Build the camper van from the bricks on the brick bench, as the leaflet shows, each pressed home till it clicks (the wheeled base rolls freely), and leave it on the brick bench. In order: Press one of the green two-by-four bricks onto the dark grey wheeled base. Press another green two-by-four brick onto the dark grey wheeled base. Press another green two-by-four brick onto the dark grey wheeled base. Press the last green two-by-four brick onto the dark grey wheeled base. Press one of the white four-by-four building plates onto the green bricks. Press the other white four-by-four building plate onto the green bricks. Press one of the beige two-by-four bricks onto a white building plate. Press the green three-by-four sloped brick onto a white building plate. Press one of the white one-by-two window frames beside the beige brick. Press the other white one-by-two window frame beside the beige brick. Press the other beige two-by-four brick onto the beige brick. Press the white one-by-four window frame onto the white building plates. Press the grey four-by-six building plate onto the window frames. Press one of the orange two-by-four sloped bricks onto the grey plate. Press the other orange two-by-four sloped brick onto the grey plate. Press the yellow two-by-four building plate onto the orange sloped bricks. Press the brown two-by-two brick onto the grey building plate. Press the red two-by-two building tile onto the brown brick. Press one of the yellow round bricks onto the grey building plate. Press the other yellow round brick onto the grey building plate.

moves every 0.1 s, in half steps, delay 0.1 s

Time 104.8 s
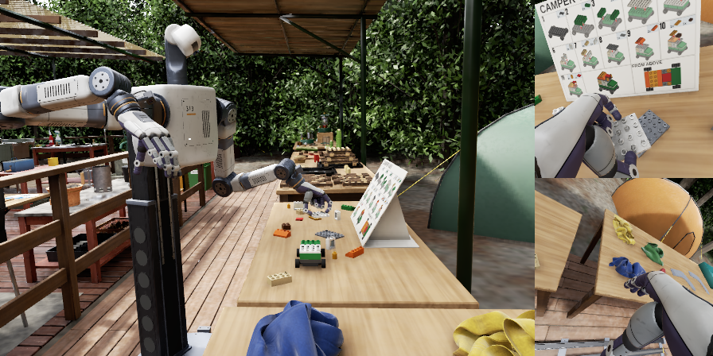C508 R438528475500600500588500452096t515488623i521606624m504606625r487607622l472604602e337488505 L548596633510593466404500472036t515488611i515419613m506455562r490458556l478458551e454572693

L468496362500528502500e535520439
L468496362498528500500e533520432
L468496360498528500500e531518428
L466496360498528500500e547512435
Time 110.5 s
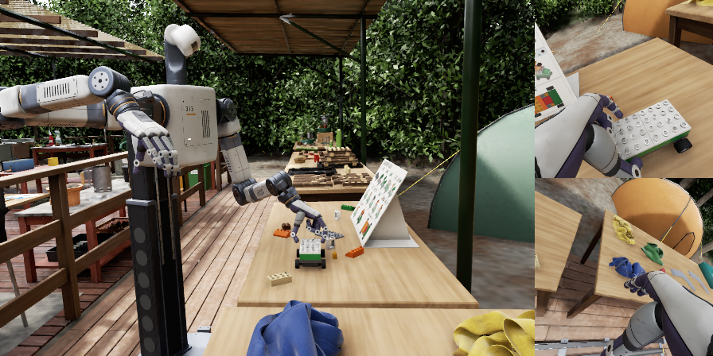C508 R438527475500600500588500452096t515488623i521606624m504606625r487607622l472604602e337489505 L533600569496593464401500513051t517498622i515408623m506456565r490458558l478459552e478576664

L507492604508484500500t499507499i500496500m500500506l500500502
L508492626508480500500i499498500r500500504l500500502
L510494638508480500500t499500500m500500503e475482598
L510496642510478500500e475474602
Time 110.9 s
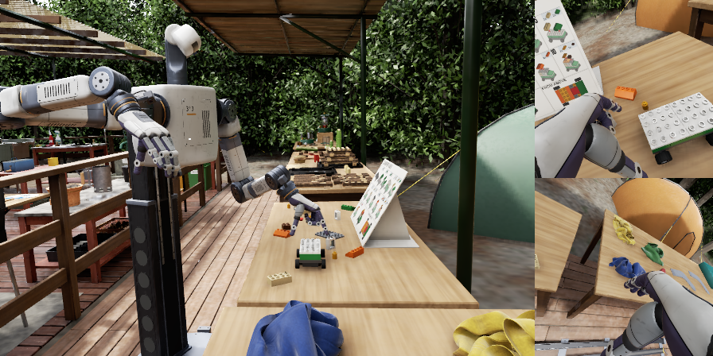C508 R438528475500600500588500452096t515488623i521606624m504606625r487607622l472604602e337488505 L535598586499595468400500503072t516512623i516394624m506456573r490460564l478460557e474575675

L510498642510478500500m500500501r500500501l500500501e475468600
L510498642510478502500
L510498642510480502500
L510498640510480502500l501501501
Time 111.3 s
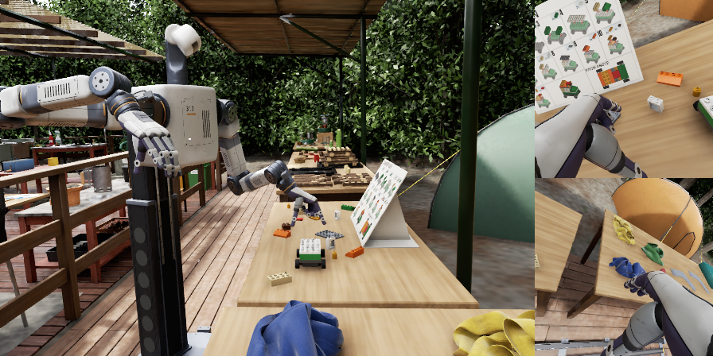C508 R438528475500600500588500452096t515488623i521606624m504606625r487607622l472604602e337488505 L537597614503596474401500489072t515512623i515395624m506456574r490460566l478460558e469570695

L510498640510478502500
L510498642510478502500e465442582
L510498640510478502500e467436578
L512498642510478502500
